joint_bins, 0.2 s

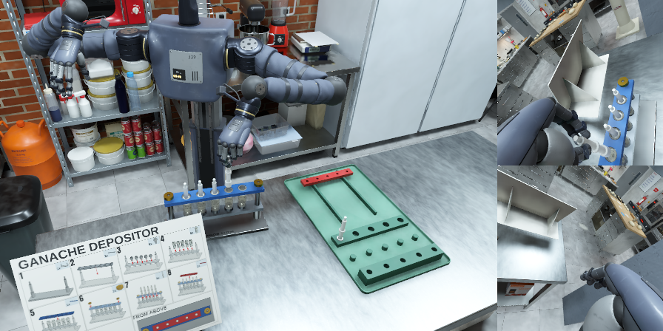R joints 87 73 -43 137 -92 104 -120, 379 -271 402, 0 0 -100, 100 0 0, 96, tips 15 -12 123, 21 106 124, 4 106 125, -13 107 122, -28 104 102. L joints 66 68 -57 124 68 -71 34, 497 242 266, 3 -2 -100, -94 35 -3, 4, tips 15 -36 124, 23 -56 125, 6 -55 125, -10 -43 56, -22 -41 51. Torso joints 828. Base. Camera 1350 443 914, -79 -13 -60, -18 98 2

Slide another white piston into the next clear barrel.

128 129 128 128 128 127 127 255 128 128 128 128 128 128 128 128 128 128 128 128 128 128 128 124 128 126 127 125 131 129 0 128 128 128 128 128 128 128 128 128 128 128 128 128 128 128 128 128 128 128
